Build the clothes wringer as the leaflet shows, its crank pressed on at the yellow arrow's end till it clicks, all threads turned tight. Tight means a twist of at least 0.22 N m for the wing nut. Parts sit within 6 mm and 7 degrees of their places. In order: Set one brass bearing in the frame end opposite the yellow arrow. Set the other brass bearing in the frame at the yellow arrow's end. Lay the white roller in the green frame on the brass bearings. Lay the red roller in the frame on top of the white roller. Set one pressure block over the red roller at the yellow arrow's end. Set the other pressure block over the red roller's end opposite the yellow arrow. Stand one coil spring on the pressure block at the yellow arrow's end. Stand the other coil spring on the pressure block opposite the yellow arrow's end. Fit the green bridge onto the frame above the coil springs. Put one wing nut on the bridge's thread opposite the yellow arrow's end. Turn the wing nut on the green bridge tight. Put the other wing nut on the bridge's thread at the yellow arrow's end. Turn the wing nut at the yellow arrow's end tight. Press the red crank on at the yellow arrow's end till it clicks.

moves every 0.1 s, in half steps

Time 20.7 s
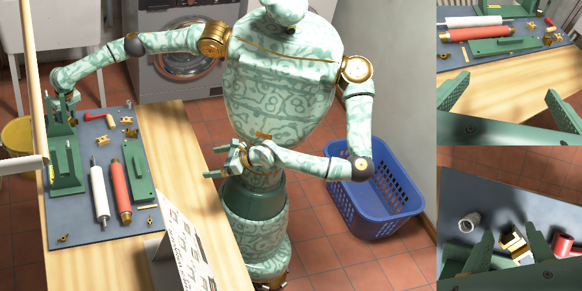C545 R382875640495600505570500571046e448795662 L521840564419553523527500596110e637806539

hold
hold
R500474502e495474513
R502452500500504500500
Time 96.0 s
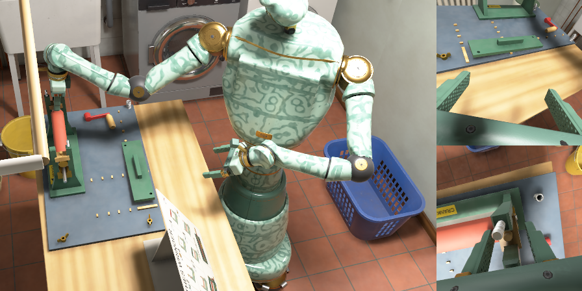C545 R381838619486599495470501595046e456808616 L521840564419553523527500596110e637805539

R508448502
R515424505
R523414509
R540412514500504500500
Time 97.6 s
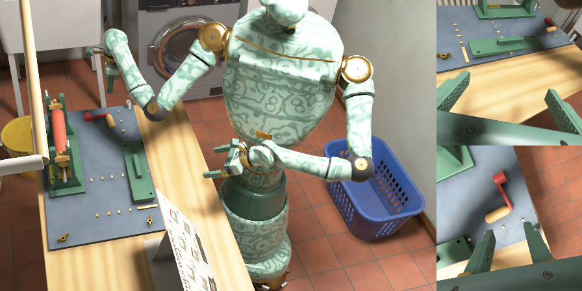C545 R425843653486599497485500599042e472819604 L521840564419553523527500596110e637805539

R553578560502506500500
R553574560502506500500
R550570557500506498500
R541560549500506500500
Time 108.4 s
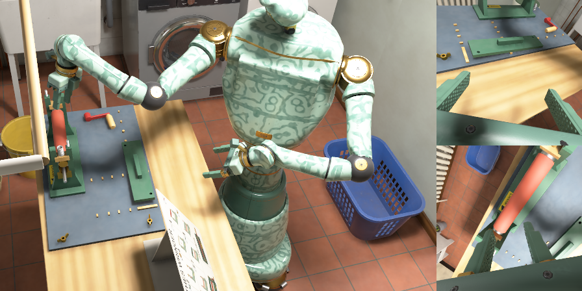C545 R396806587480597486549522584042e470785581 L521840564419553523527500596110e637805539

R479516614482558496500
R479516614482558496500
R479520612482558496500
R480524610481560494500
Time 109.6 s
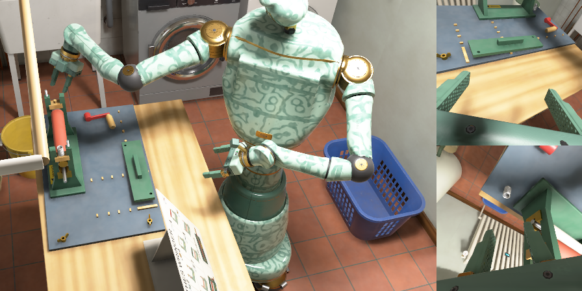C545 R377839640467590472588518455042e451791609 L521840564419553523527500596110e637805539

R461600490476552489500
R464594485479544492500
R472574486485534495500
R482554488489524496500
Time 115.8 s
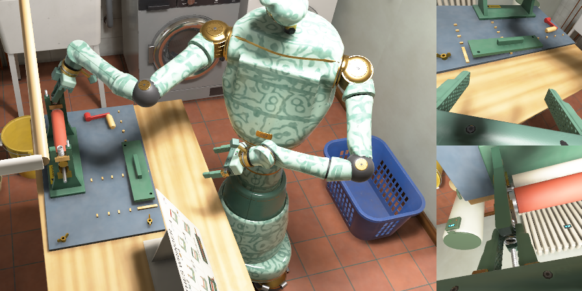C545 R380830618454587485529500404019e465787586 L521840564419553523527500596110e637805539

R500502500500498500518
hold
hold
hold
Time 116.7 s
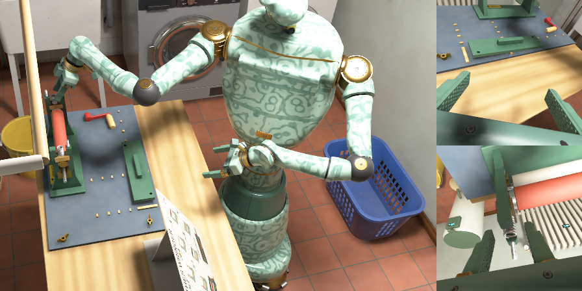C545 R383825619454587485531500405044e466784585 L521840564419553523527500596110e637805539

R560446498505486497500
R576476479509470494500
R588510461512456490500
R595530452513448488500
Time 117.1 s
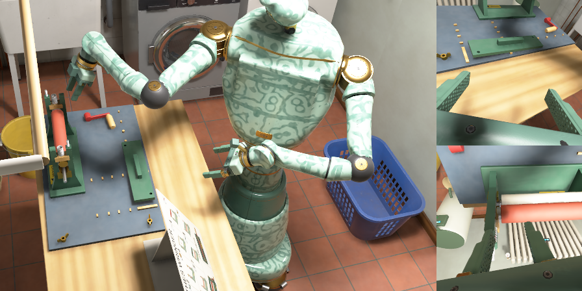C545 R396821615460590482548504412044e473780578 L521840564419553523527500596110e637805539

R598534449513444488500
R598534449511442488500
R598534449508442489500
R598536449504442491500
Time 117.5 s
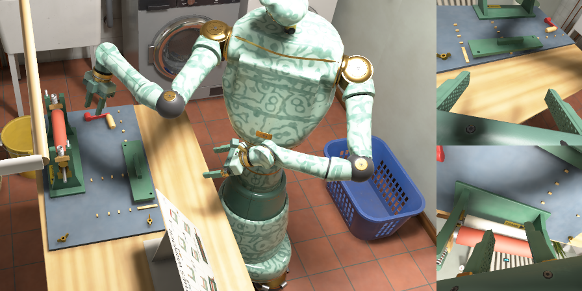C545 R419829603477594475582505443044e486784572 L521840564419553523527500596110e637805539

R598536449502442492500
R598536449502442492500
R598536451499440494500
R598538451497438495500
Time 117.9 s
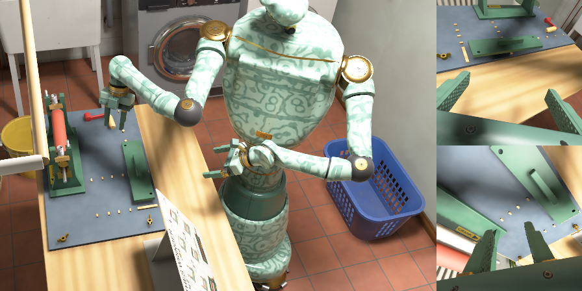C545 R439836592492595469598502481044e500787567 L521840564419553523527500596110e637805539

R594542452493440494500
R584542456493444496500
R571542463490450498500
R550538475492460498500
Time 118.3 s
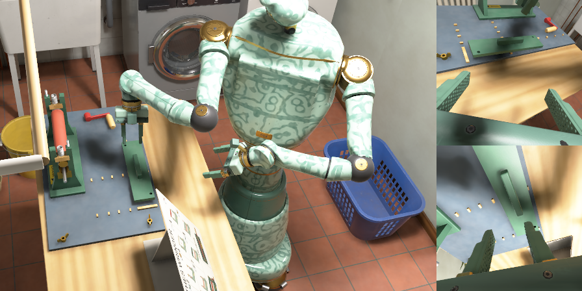C545 R455845583506593463598501519044e512790566 L521840564419553523527500596110e637805539

R529532486494470499500
R513518495496484499500
R504506499
hold
hold
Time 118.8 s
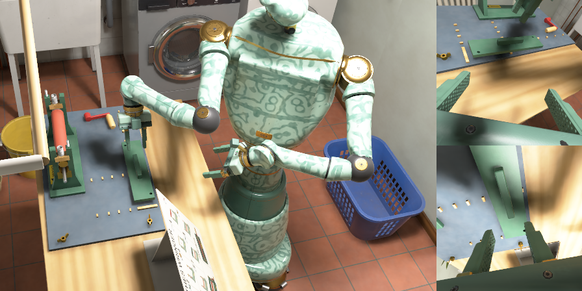C545 R457848582510592462596501528044e514793567 L521840564419553523527500596110e637805539

R500524498
R500552498
R502574498
R503578496
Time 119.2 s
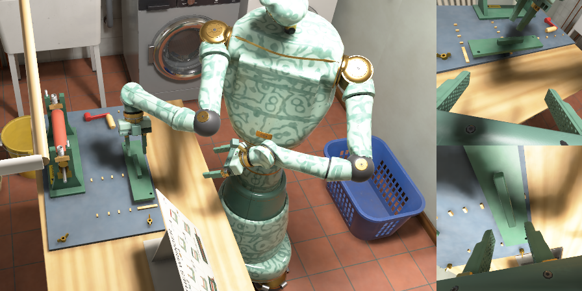C545 R457857581511592462596501528044e515798569 L521840564419553523527500596110e637805539

R502572498
R500560500500500500500
R500548500
R500536500
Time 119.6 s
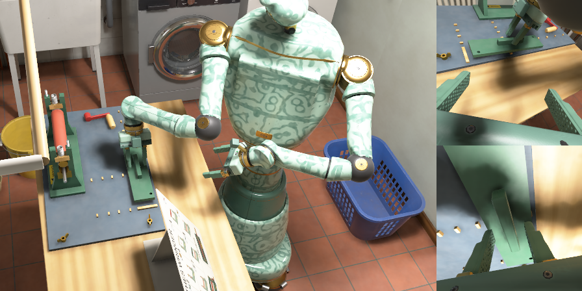C545 R458871581511592462596500528044e517807573 L521840564419553523527500596110e637805539

R502518502
R500504502
hold
R500498500500500500460
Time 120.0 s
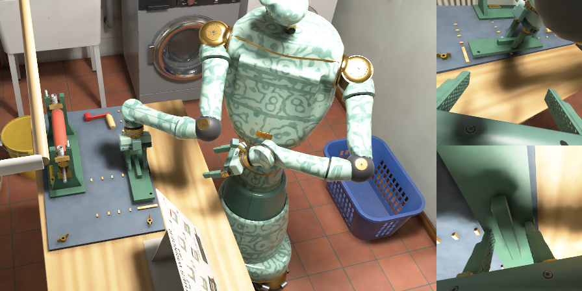C545 R458873581511592462596500528044e517808574 L521840564419553523527500596110e637805539

R500500500500500500460
R500500500500500500461
hold
hold
hold
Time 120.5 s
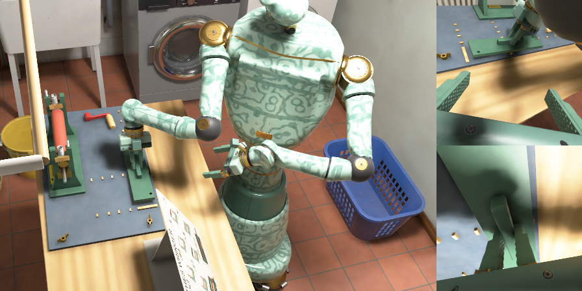C545 R458873581511592462596500528016e517808574 L521840564419553523527500596110e637805539

R500474500
R500446500
R494420499
R487406503500500500500
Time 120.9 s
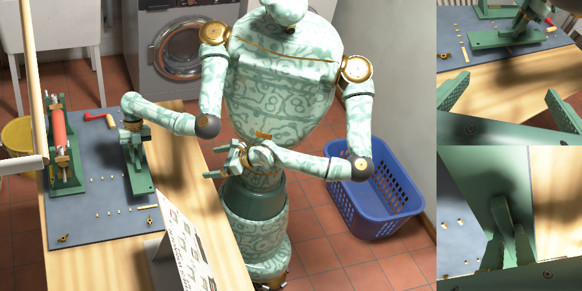C545 R457862581511592463596500528016e516803571 L521840564419553523527500596110e637805539

R469400504
R450402504
R434406505500500500500
R425406507502500502500
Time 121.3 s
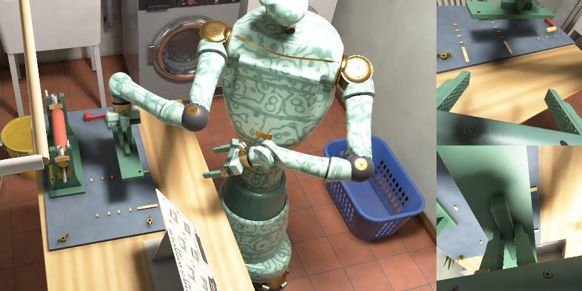C545 R446843582512592464596499529016e505791567 L521840564419553523527500596110e637805539

R423408509
R423408509
R421410508500502500500
R421412508
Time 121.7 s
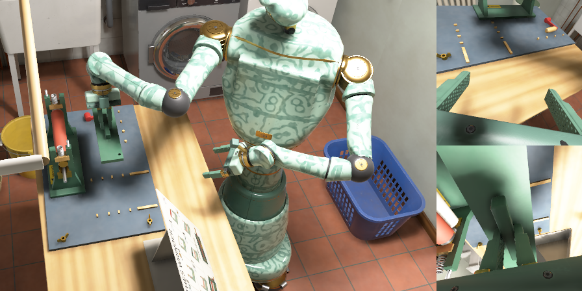C545 R432827584511593465596499529016e490779569 L521840564419553523527500596110e637805539

R419416508502500502500
R413422507
R407432507
R400446510500500502500
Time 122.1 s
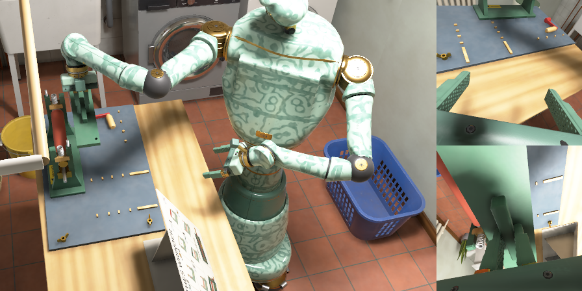C545 R411811585511593466596499529016e474768576 L521840564419553523527500596110e637805539

R394470511
R396494509502500502500
R415514507
R442522504
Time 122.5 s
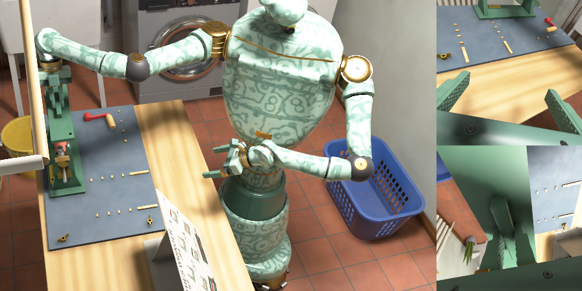C545 R393811587511594468595499530016e458766591 L520840564419553523527500596110e637805539

R471514502498502502500
hold
hold
hold
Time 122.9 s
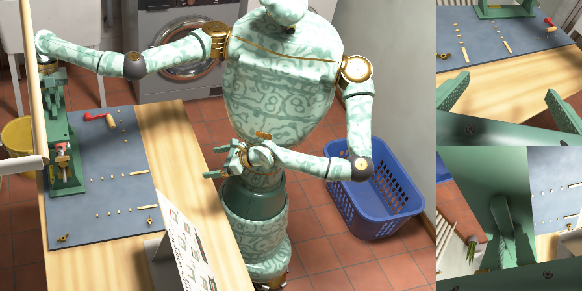C545 R389813588510594468596500529016e455767595 L521840564419553523527500596110e637805539

hold
hold
R504500499
R507504495498498500500
R505506497
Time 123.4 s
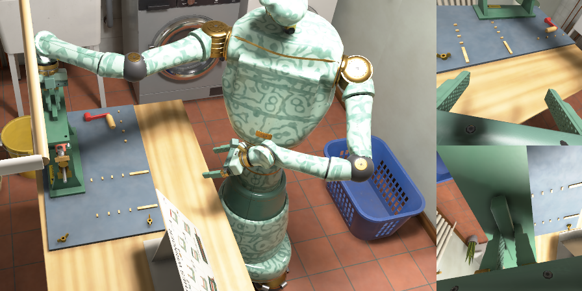C545 R389814587510594467596500529016e455768594 L520840564419553523527500596110e637805539

R502504498
R502504502
R502508502
R502516500
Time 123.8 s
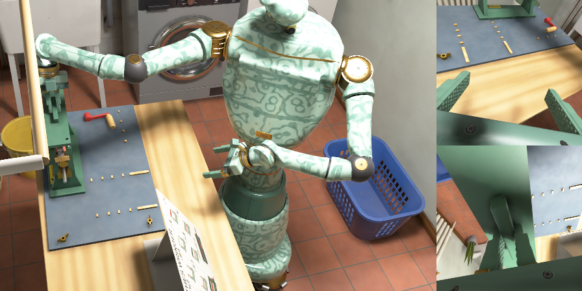C545 R389816587510594468595500530016e455770594 L521840564419553523527500596110e637805539

R502522502
R499522504
R499520504498500500500
R500510502
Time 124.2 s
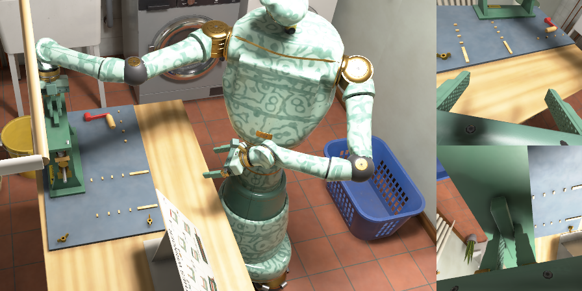C545 R390821587511593465596500529015e455773595 L521840564419553523527500596110e637805539

R500500500
hold
hold
R500500500502500500528
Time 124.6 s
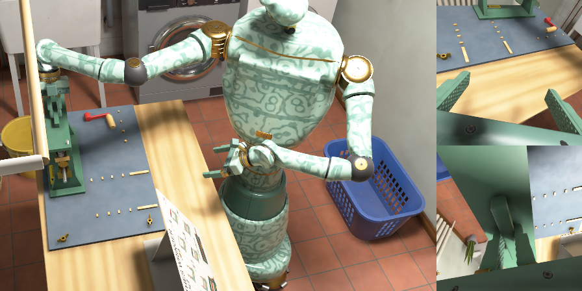C545 R390821587510593466596500529016e455773594 L521840564419553523527500596110e637805539

hold
hold
hold
hold
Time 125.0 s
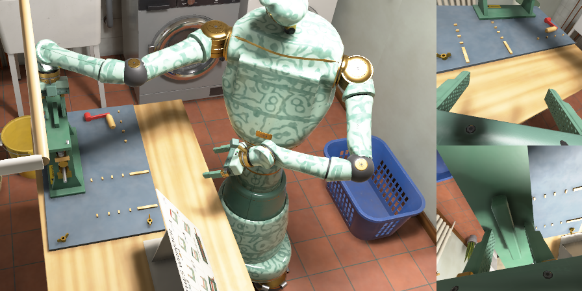C545 R389822587510594466596500530044e455773594 L521840564419553523527500596110e637805539

hold
R498474510 L518496500
R496446518 L535494499
R496418520502500500500 L545492499
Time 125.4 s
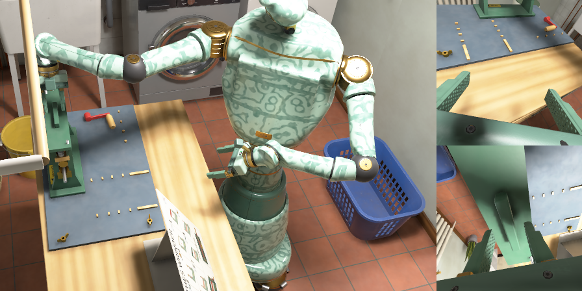C545 R389815589510594467596500530044e455770595 L525839563419553523527500596110e640805539

R503410513504502501500 L547492499
R529436490508504502500 L547494499
R557474461510504502496 L547494499
R575514442512504502500 L546494497
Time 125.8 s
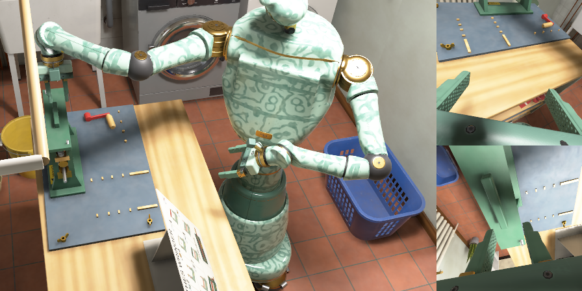C545 R396804585508596472596500527040e460762589 L535838563418553523527500596110e650803539

R582540437510502502500 L542494496
R584554440510502500500 L524496501
R583558441508504500500
R581562443508504500500e585560454
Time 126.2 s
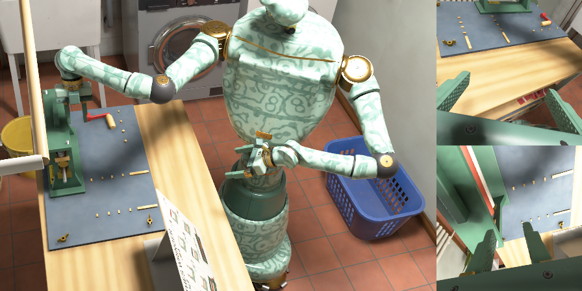C545 R413815572506597478597499524040e478771574 L539837563419553523527500596110e655801540

R581562441508502500500
R581562441510502500500
R579560443508502502500
R579560445508502502500
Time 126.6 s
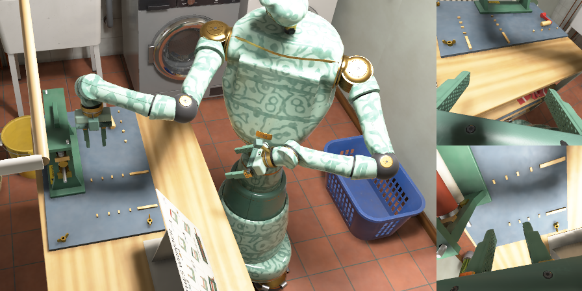C545 R429828560505599484597499523040e496783567 L539837563419553523527500596110e655801540

R579560445508502502500
R579560443508504502500
R579560443508504502500
R579560445508502502500
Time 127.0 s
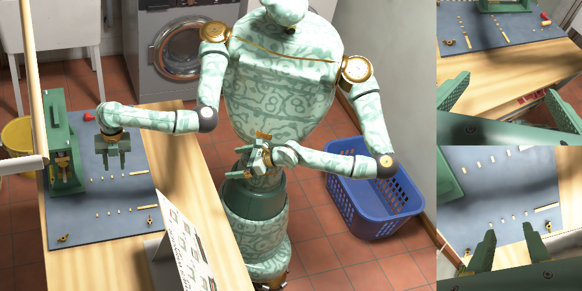C545 R445840548503599490598499520040e513791566 L539837563419553523527500596110e655801540

R576560446508502502500
R570556449506502501500e550536516
R563550454506502501500e533556527
R555546458504502501500e520566533
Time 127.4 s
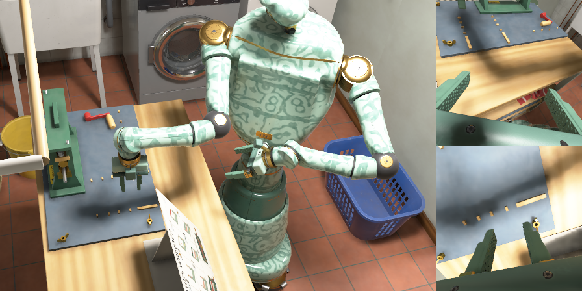C545 R459852537502600495598499518040e523800570 L539837563419553523527500596110e655801540

R555546460504502501500e514558531
R553546462504502501500e511542525
R552546464504502501500e508530520
R545542468504502501500e505522515
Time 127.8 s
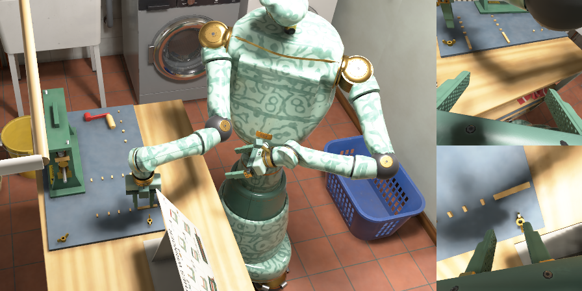C545 R469860530501600499599499517040e526809575 L539837563419553523527500596110e655801540

R538536473e502516511
R522522484e501510506
R507506493500500500500e499504504
R500498500
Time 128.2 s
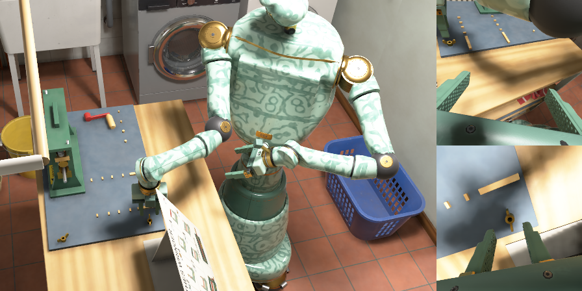C545 R474865526500600500599500516040e526812577 L539837563419553523527500596110e655801540

hold
hold
hold
hold
R500518500
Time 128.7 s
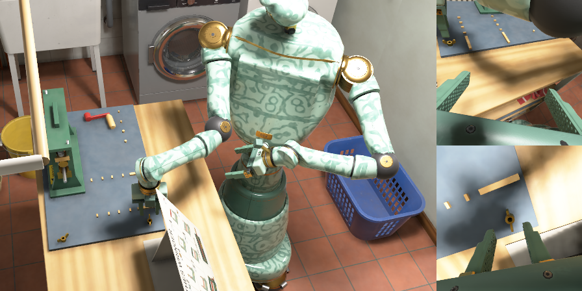C545 R474865526500600500599500516040e526812577 L539837563419553523527500596110e655801540

R502538500e484528517
R502548500500498502500e479536524
R500546500e479532524
R500538502e482522517
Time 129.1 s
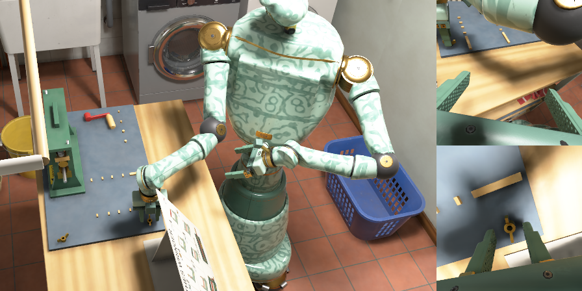C545 R474875526499600500599501517040e522817581 L539837563419553523527500596110e655801540

R502530502
R502516500
hold
hold
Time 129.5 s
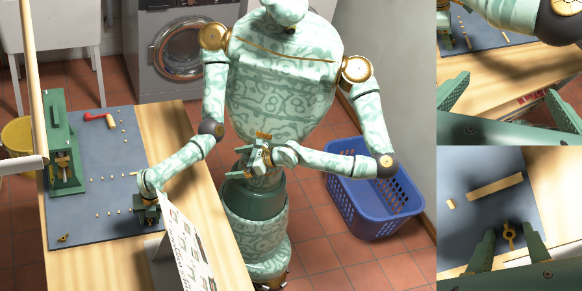C545 R474878526499600500599501517040e521819582 L539837563419553523527500596110e655801540

R500498502500500500460
hold
hold
R500500500
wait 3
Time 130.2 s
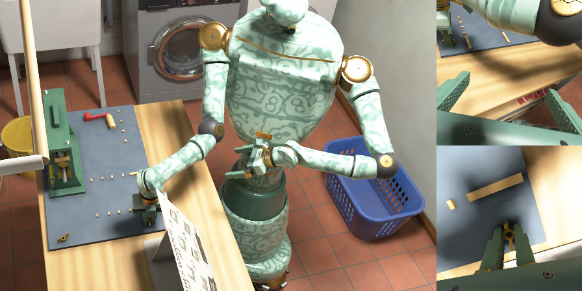C545 R474878526500600500599500517015e521819582 L539837563419553523527500596110e655801540

hold
R498500500
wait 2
R500500500
hold
R500496500
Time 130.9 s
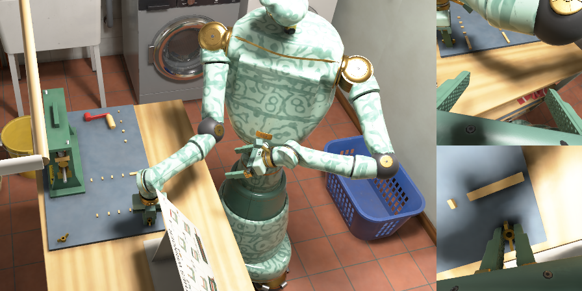C545 R474878526499600500599500517015e520819582 L539837563419553523527500596110e655801540

R500474500
R500450502e507494495
R492430509500498500500e500496498
R480426520500492498500e497494495
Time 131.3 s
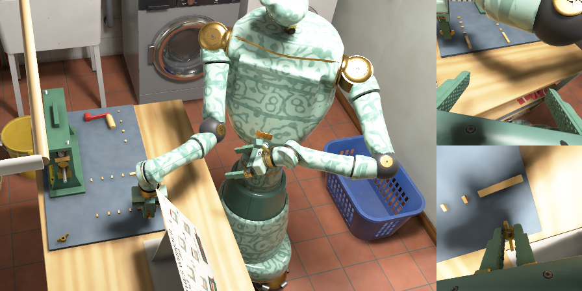C545 R474870527499600500598501517015e522818582 L539837563419553523527500596110e655801540

R459428539500484498500
R442436554502476498500
R432442564502474500500
R427444567502472500500
